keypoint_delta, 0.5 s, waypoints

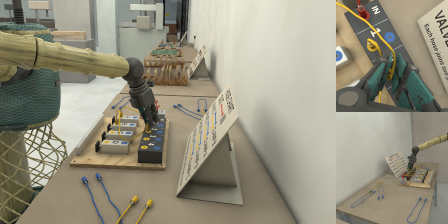R -54 390 1017, 29 91 28, 68 0 -73, 12. Base. Camera 501, 1 33 94, 100 -3 0

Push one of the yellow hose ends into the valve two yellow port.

R506508507496505487489505494
